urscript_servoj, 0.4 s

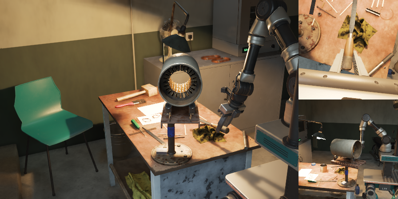R joints 9 43 21 138 -162 24 -23, 428 95 101, 39 14 -91, 16 -98 -8, 29. Torso joints 274. Camera -844 960 868, 87 -33 -37, -37 -93 -4
servoj([0.1611, 0.7428, 0.3613, 2.4111, -2.8299, 0.4203, -0.3990])
rq_move(198)
set_torso([0.274])

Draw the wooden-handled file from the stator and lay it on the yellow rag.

servoj([0.5653, 1.0282, 0.5584, 2.3272, -2.8914, 0.4996, -0.8547])
rq_move(254)
